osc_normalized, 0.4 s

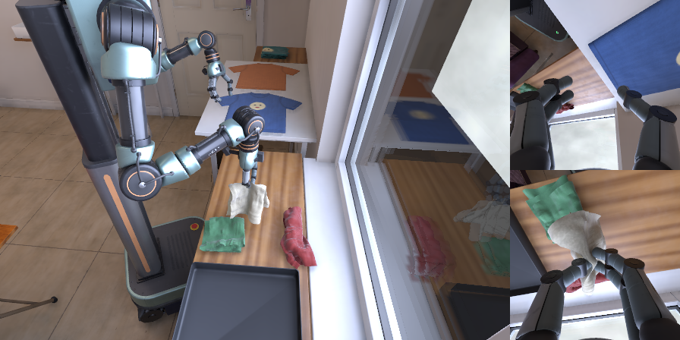R 322 -291 185, 1 2 -100, 56 83 2, 0, tips 0 -9 145, 12 4 146, -12 4 147. L 391 215 242, 13 -37 -92, 87 49 -7, 65, tips 0 42 145, 12 -40 146, -12 -40 146. Base. Camera 84 -939 846, 28 70 -66, 93 -36 1

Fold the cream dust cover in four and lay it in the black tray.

[-0.007, -0.003, 0.002, 0.003, 0.000, 0.000, 1.00, 0.000, 0.000, 0.000, 0.000, 0.000, 0.000, 0.000, 0.000, 0.000, -0.007, -0.004, 0.004, 0.000, 0.000, 0.000, -0.03, 0.000, 0.000, 0.000, 0.000, 0.000, 0.000, 0.000, 0.000, 0.000, 0.143, -0.248, -0.202]
